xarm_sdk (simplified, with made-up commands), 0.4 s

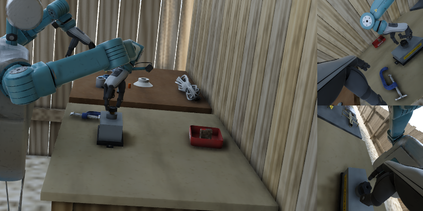R 460 -50 1004, 0 -1 -100, -89 -45 0, 31, tips 13 15 124, 16 77 126, 7 44 66. L 419 209 1113, 0 0 -100, -93 36 0, 96, tips 15 13 123, 21 -105 124, 4 -106 126. Camera -271 -1765 1511, 46 85 -25, 89 -44 11
right.set_servo_cartesian([460.3, -50.4, 1003.9, 179.7, -0.2, -63.5])
right.set_gripper_position(272)
right.move_thumb(12.8, 14.6, 123.9)
right.move_index(16.4, 76.6, 125.7)
right.move_middle(6.7, 44.1, 66.2)
left.set_servo_cartesian([419.2, 208.9, 1113.5, 180.0, 0.0, -111.4])
left.set_gripper_position(850)
left.move_thumb(15.2, 12.6, 122.8)
left.move_index(21.3, -105.4, 124.4)
left.move_middle(4.0, -106.2, 125.6)

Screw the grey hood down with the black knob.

right.set_servo_cartesian([423.9, -68.1, 1069.3, 179.8, -0.2, -63.0])
right.set_gripper_position(488)
right.move_thumb(14.6, -1.4, 123.9)
right.move_index(15.4, 93.6, 125.7)
right.move_middle(6.7, 43.3, 73.5)
left.set_servo_cartesian([419.0, 208.9, 1113.5, 180.0, 0.0, -111.4])
left.move_thumb(15.3, 12.8, 123.2)
left.move_index(21.2, -105.4, 124.4)
left.move_middle(4.0, -106.4, 125.6)
